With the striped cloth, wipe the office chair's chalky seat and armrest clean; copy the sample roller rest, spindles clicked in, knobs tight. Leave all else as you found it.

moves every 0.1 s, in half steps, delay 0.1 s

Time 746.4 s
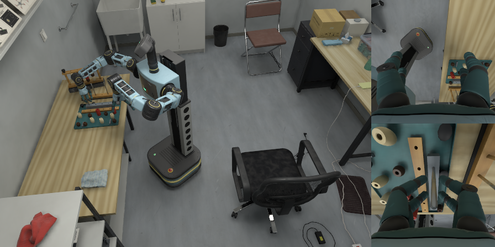C547 R281844644509600501492500600020t519482631i519518631m481518631r481482631e336773689 L382779550500600500400500492112t519566631i519434631m481434631r481566631e439740502

R502524500
R502510500
hold
hold
Rt500506500i500496500m500495500r500505500
hold
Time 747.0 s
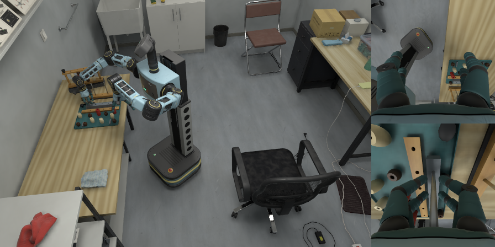C547 R281846644509600500491500600020t519482631i519518631m481518631r481482631e336774689 L382779550500600500400500492112t519566631i519434631m481434631r481566631e439740502

Rt500506500r500505500
Rt500506500i500496501m500495500r500505500
Rt500506500i500496501m500495500r500505500
Rt500506500i500496500r500505500
Rt500500499i500494500m500495500r500505500
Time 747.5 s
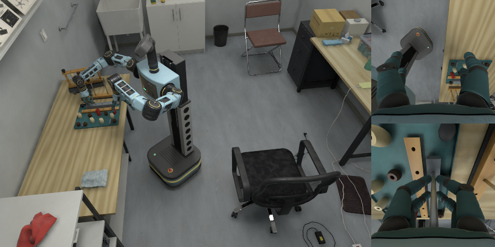C547 R281846644508600500491501600005t519491632i519513632m481511631r481490631e336774689 L382779550500600500400500492112t519566631i519434631m481434631r481566631e439740502

Ri500499499m500495500r500505500
Rm500495500
Rt500504499i500496498m500498499r500502499
Rt500507498i500490497m500494497r500507496
Rt500509497i500488496m500491495r500510495
Rm500492496
